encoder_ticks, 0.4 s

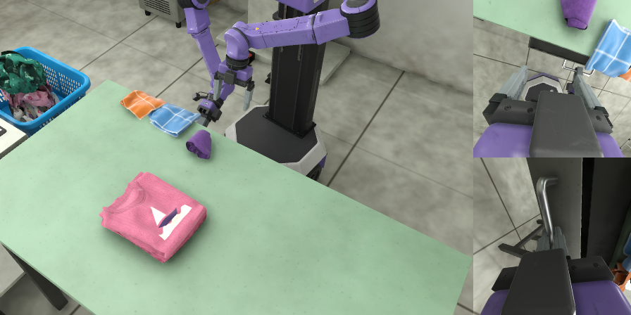R joints 65 -12 22 65 -155 -73 83, 512 -7 650, 86 15 -48, 48 7 88, 12. L joints 96 44 67 112 -85 -80 110, 496 153 897, 24 3 -97, 24 -97 3, 94. Torso joints 784. Base. Camera 1268 846 1835, -49 -43 -76, -65 76 0
2789,1915,2294,2783,287,1218,2997,12,3142,2543,2805,3317,1084,1139,3298,94,784,0,0,2048

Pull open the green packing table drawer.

2786,1930,2300,2869,302,1120,3026,8,3142,2543,2805,3317,1083,1139,3298,94,784,0,0,2048
